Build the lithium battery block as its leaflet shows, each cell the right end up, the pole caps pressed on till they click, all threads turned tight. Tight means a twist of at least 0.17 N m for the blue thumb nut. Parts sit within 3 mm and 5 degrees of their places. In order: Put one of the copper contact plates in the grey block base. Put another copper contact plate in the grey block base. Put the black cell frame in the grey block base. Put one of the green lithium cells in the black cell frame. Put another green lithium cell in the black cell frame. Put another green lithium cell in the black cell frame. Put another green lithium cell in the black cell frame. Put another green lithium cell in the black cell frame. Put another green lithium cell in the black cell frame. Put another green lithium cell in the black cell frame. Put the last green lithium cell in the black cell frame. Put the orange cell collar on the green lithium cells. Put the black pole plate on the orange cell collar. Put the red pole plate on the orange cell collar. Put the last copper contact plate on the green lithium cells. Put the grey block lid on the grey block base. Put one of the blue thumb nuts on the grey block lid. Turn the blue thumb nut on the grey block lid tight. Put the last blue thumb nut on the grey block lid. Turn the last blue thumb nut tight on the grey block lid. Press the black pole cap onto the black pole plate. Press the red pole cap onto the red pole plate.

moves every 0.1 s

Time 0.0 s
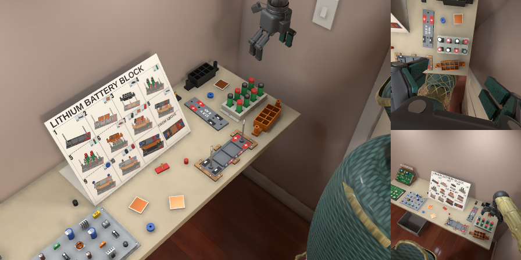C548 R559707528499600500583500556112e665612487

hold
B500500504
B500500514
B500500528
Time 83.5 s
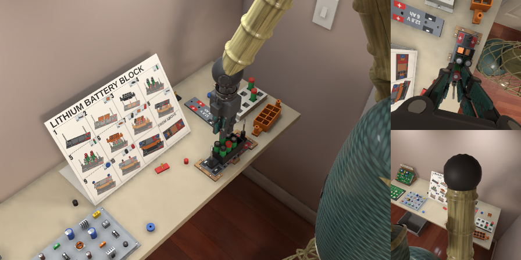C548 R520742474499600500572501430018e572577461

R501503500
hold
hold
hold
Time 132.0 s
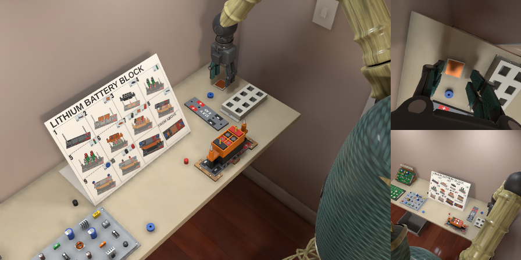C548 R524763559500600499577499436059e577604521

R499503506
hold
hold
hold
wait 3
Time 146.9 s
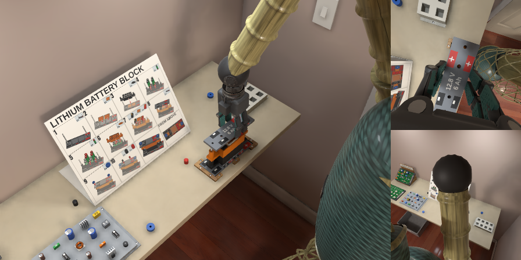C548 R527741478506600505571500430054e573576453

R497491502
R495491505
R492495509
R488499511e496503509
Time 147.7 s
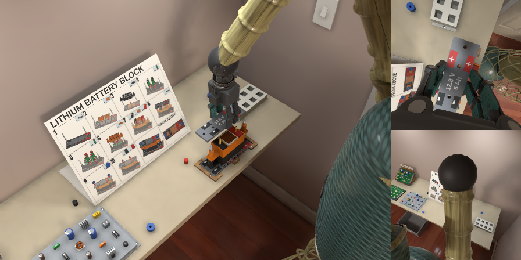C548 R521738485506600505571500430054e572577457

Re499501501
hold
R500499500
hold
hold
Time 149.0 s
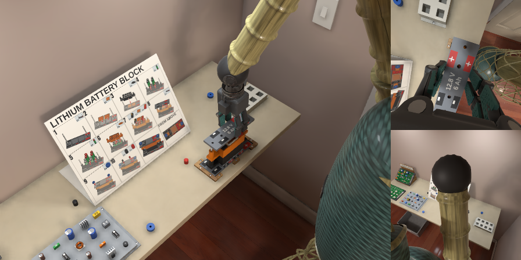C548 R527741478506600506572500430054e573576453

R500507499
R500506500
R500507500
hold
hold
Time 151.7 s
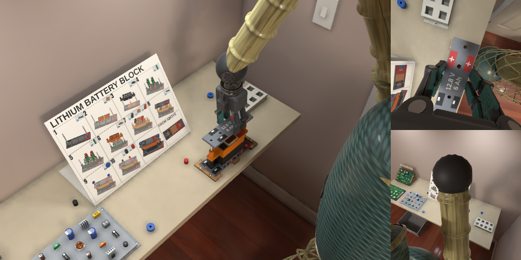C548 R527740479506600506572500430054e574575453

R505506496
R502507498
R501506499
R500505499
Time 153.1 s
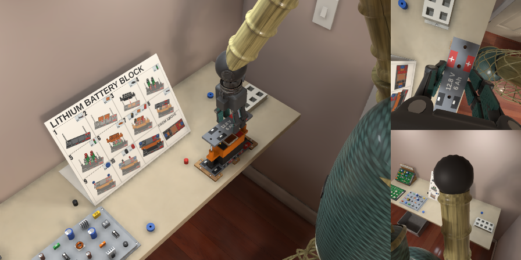C548 R525738480506600505572499430054e574575454

R488500511e494504507
R489500510501501500500e494504506
R492499507e496503504
R495499504e498501502
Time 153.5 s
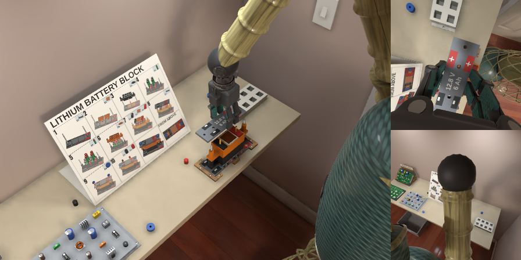C548 R521738484507600506571499430054e572577457

Re499501501
R500500500
hold
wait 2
R506500492
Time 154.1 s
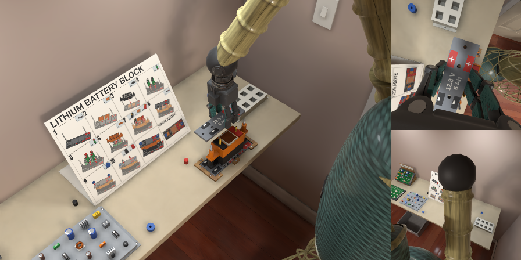C548 R520738485506600506571500430054e572577457

R513501485500499499500
R515502483
R512502485
R508504490
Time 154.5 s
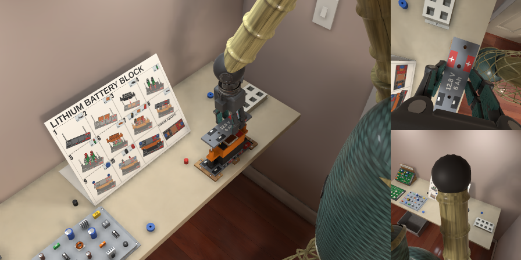C548 R526739478507600507572500430054e573576452

R505506495
R502507498
R500507499
R500506500
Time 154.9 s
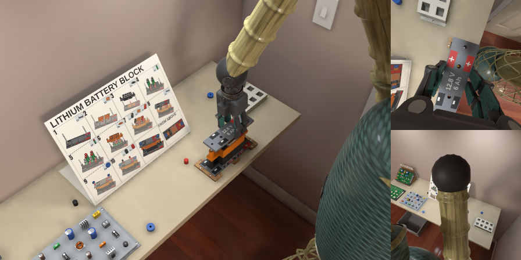C548 R527742477507600506572499430054e571576453

R500505500
R500502500
hold
hold
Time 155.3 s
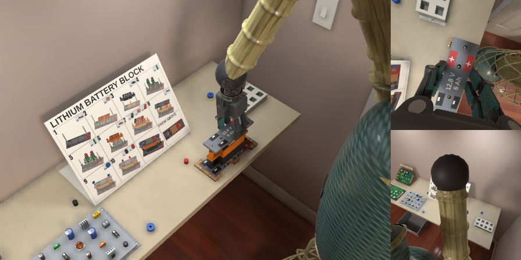C548 R527743477507600506572499430054e570577452

hold
hold
R501500500
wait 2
R501506501
R501512501
R501511500
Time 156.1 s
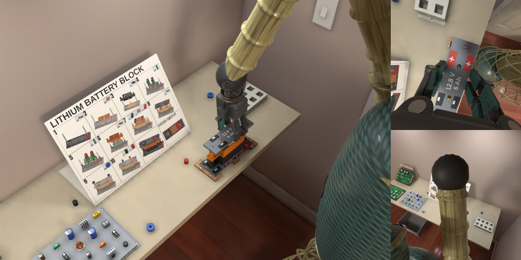C548 R527746477507600506572499430054e568579453

R501506500
R501504500
hold
hold
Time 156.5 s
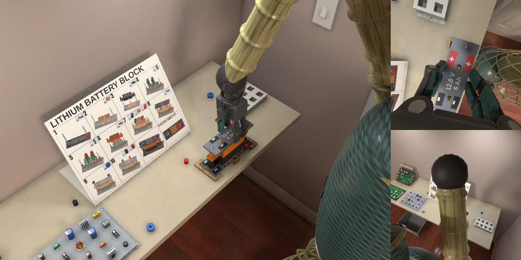C548 R527747477507600506572499430054e567579453

R501502501
hold
R500501501
hold
R499501500
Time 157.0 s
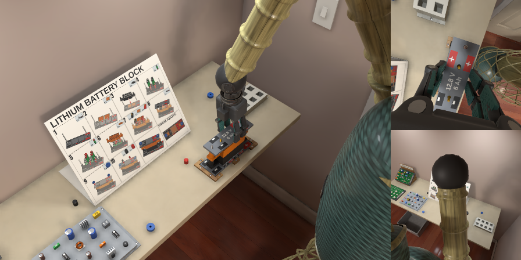C548 R527747477507600506572499430054e567579454

R500501499
R501501499
R502501499
R501501500
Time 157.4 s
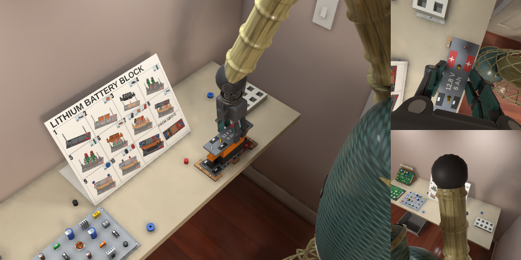C548 R527747477507600506571499430054e566579453

R501502500
hold
hold
hold
R500499500
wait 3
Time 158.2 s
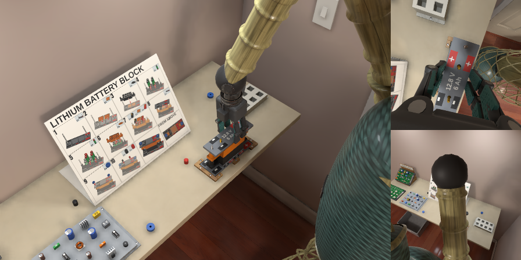C548 R527747477507600506572499430054e566580453

R500500500500500500510
hold
hold
hold
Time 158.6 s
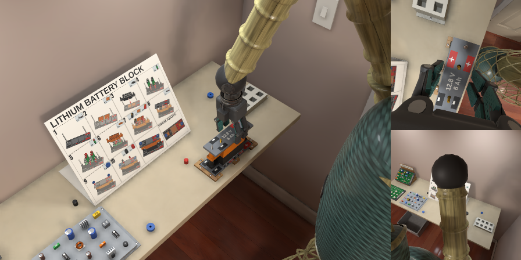C548 R527747477507600506572499430064e566580453

R500496500
R500486500
R500478504500499500500
R498474513500496500500
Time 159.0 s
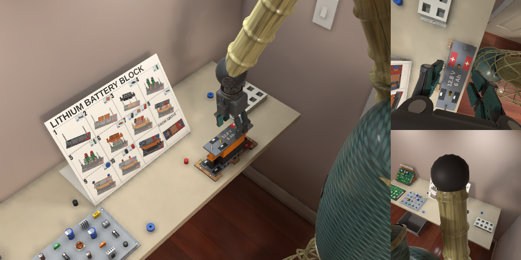C548 R527741479507600506573499431064e571577452

R495481524499494500496
R493496533498493500500
R492510538498491500496e496509541
R491517542499490501500e492514547
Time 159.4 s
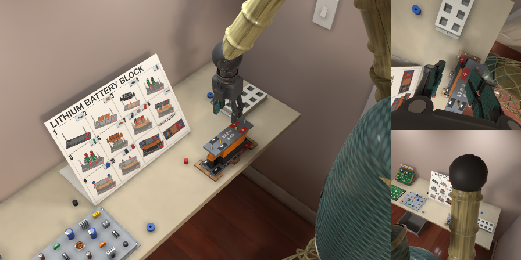C548 R523740493506600504580498441056e574577465

R491520545499489501496e491518549
R491521547499488501500
R491522548499488501497
R490521547499489502500
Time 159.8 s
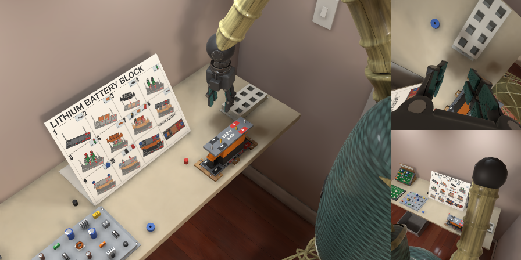C548 R520748511504600503588498453049e571585486

R491521547499489502496
R491521547499488502500
R491521546499488501497e504527546
R491520543499489501500e505527542
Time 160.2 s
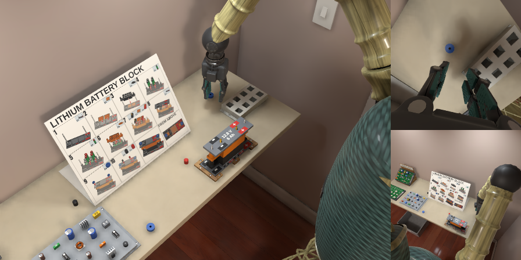C548 R515757531502600501595498469042e572596507

R492517537500491502500e505524535
R494512528500493502500e504518525
R496508518500495501500e502512516
R497505510e501507508
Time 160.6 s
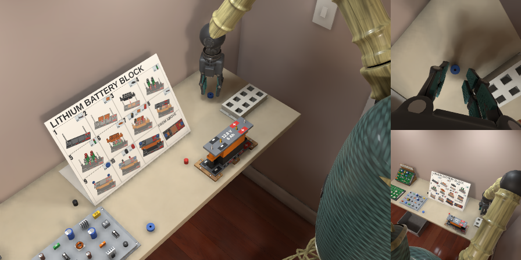C548 R512763544500600499598499480042e574605519

R499502504
R500501501
hold
hold
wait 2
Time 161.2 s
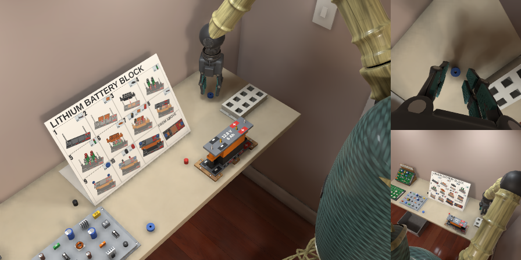C548 R512764545500600500598500480042e574606520

R499506499
R499513499
R499515500
R499512500
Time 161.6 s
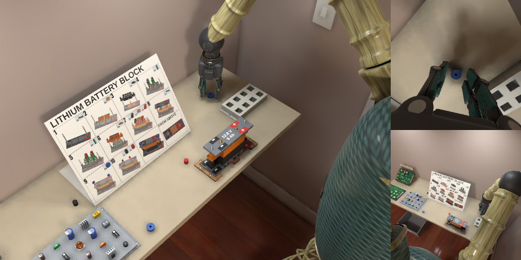C548 R512767545501600500598499480042e571608521

R500508499
R500504499
hold
R500500500500499501469
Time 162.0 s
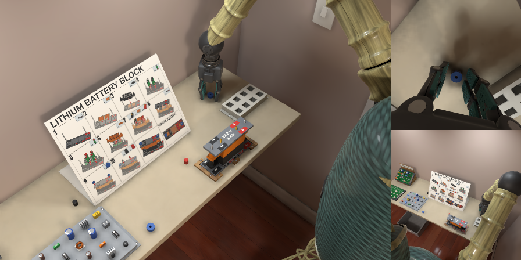C548 R512770545500600500598500480042e569610521

hold
R501499499500500500500
R500499499
hold
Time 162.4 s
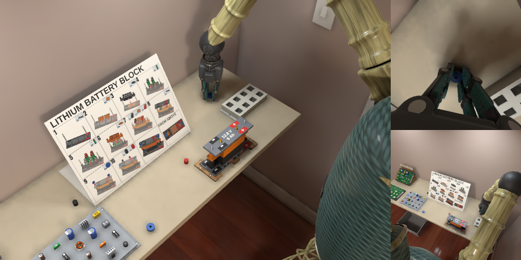C548 R512770545500600500598500481020e570610521

hold
R500498500
R500489498500499500500
R500479494500496500500
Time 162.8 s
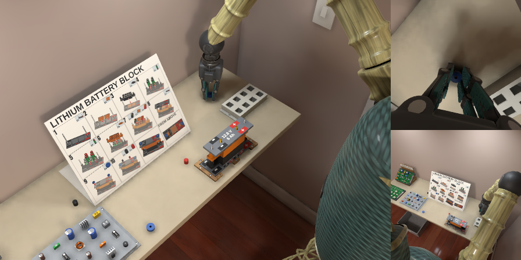C548 R512769545500600500598500481020e571609521

R500475484500489500500
R500478474500483500500e513483492
R499481465500477500500e511484491
R498482458500471500500e511485491
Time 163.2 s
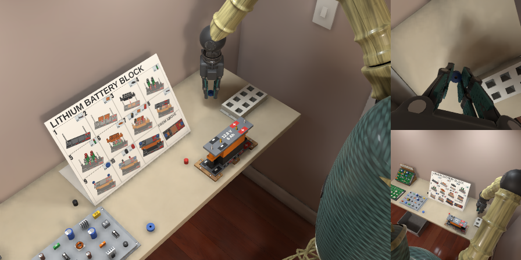C548 R512759535499600500600501505020e576601517

R498483454500469499500e511487491
R499482453500468499500e511488492
R499482454499468500500e511489493
R498483454499468500500e511490495
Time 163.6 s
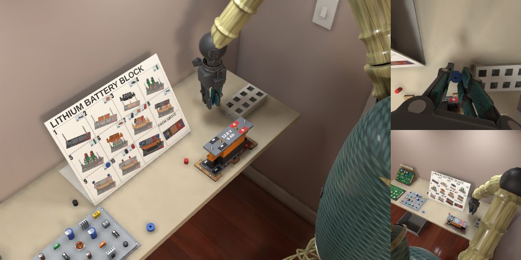C548 R512751515500600501586500551020e580595512

R498483453499468500500
R499483453499468499500
R499482454499468500500
R498482454499468500500e508497501
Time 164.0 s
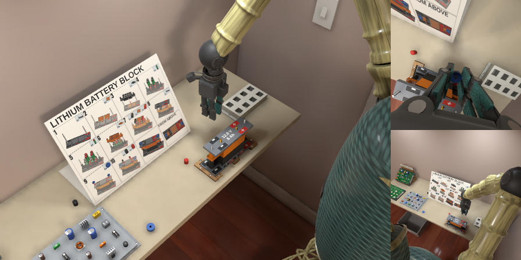C548 R511745497500600501558500582020e584591509

R498483453499468500500e505499503
R498483454499468500500e503500503
R499484455499469500500e501501502
R499485457499471500500e499502502
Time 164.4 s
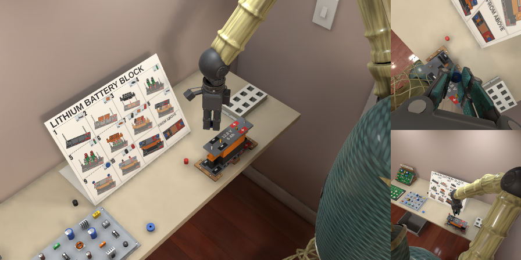C548 R511737475499600500507500600020e585590509

R499489463500475499500e496503502
R499495470500480500500e493505501
R499506480499486500500e488506500
R499514488499491500500e484507499
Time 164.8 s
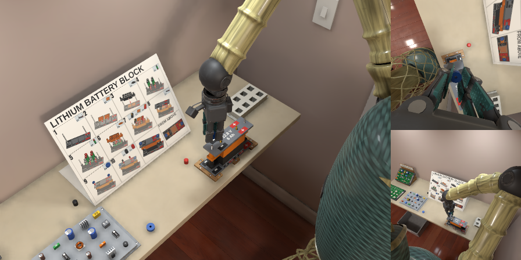C548 R511735462500600501477499597020e582591508

R499514494e488506499
R500508498e494503499
R501502500e498500500
R501500500e499500500
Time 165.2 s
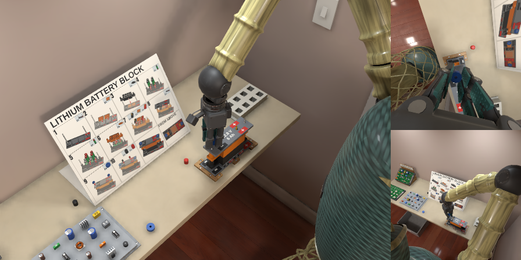C548 R511739461499600500473500596020e578593508

Re500500499
hold
hold
hold
R500504500500500499500
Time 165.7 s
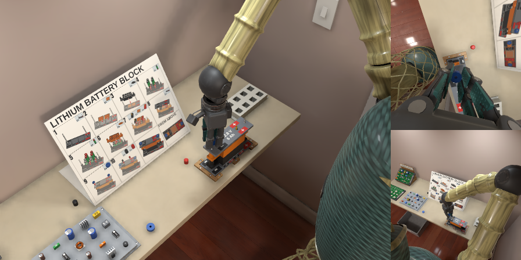C548 R511739461499600500473500596020e578593508

R499509501
R499509501
R500507500
R501505499
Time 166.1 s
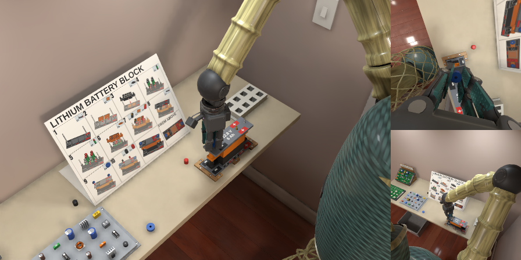C548 R511742461500600500473500596020e575594507

R500503499
R500502500
hold
hold
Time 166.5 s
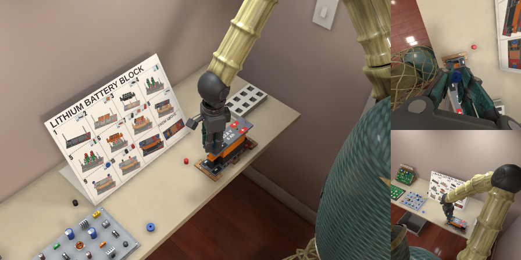C548 R511743461500600500473500596020e574595507

hold
R500502499
R500505499500504500500
R500504500500524500500
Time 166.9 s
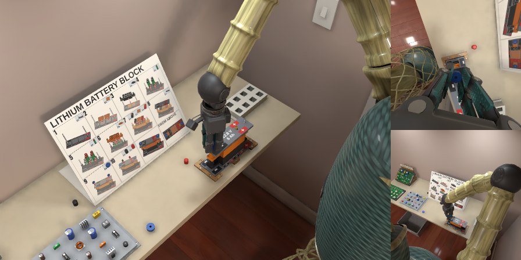C548 R511744461500600500476500597020e573594506

R500501500501546500500e493482464
R501500499501556499500
R501500499500557500500
R500500500501558500500
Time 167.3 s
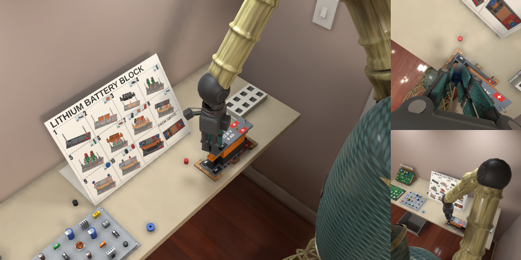C548 R511745461500600499549501587020e571587489

R500499500501558499500e492486452
R500499500501558500500
R500499500501557500500
R500499500501557500500e492493458
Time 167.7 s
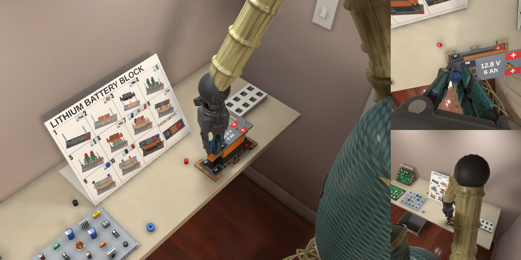C548 R511745461500600499598500519020e568581469

R500499500501557499500
R500499501501558499500
R500499500501558500500
R500499500501557500500e494501460
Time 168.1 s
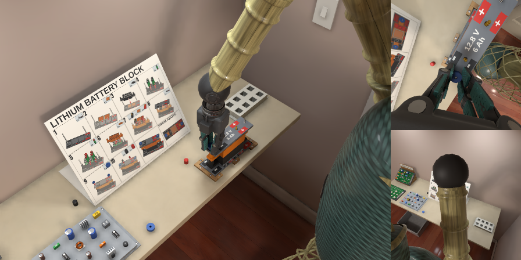C548 R511745461499600499578500438020e565580451

R500499500501555500500
R500499500501546500500
R500499500501534500500
R500499500500517500500
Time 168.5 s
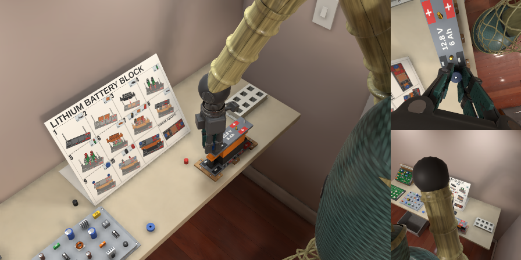C548 R511745461499600500521500402020e563581438

R500499501500506500500
hold
hold
R500500500
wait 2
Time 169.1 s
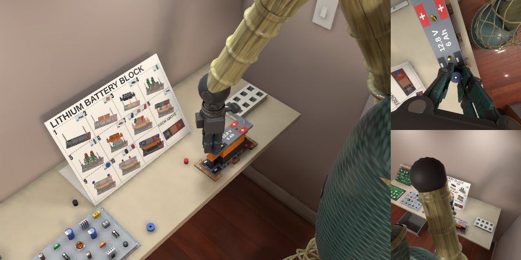C548 R511745461499600500516500401020e562581437

R500500500500500500500
R500500500500500500513
R500499500500498500500
R501498500501489500500
R501495499501470499500
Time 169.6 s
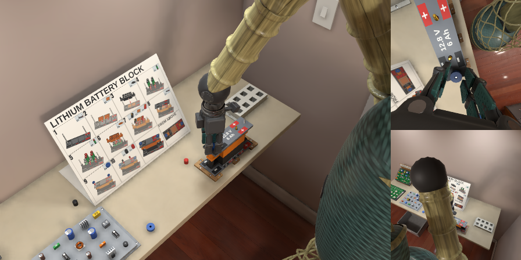C548 R511745461499600500519500402033e563581437

R501493499500455499500
R500494500499448499500e512494538
R500497501499446500500e510497541
R500499500500445500500e508499540
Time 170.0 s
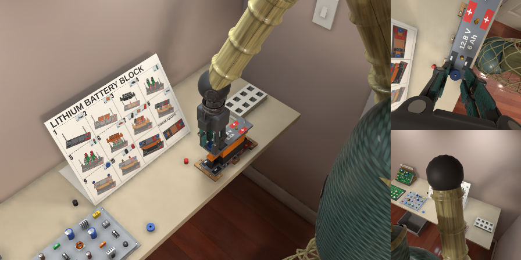C548 R511742461500600500582500443033e567579451

R500499499500446500500
R500500499500446500500
R500500500500446499500
R500500500500446499500e507508543
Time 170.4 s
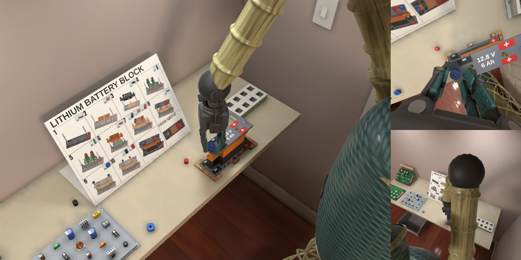C548 R511742461500600500598500521033e570580467

R499500500499446500500
R500500500499445500500
R500500500500446500500
R500502499500446500500e505517546
